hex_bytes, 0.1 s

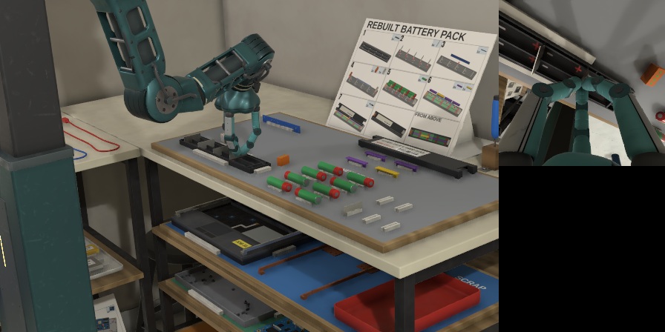R -59 545 1751, -4 100 5, 56 6 -82, 1, tips 0 -10 153, 7 4 152, -7 4 152. Base. Camera 594, -2 32 95, 100 6 0

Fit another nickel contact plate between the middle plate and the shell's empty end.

7FD7FF80F80F801800FFF800800800800800800800800800800800800
